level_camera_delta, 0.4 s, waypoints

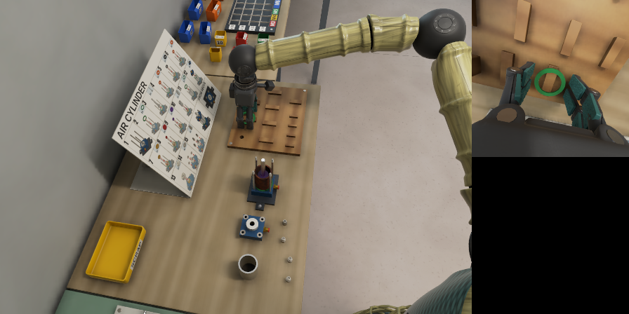R -21 889 767, 0 100 0, -19 0 -98, 66. Base. Camera 921, -5 83 56, 100 7 0

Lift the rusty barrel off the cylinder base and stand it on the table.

R502378483500494499500 B500500500
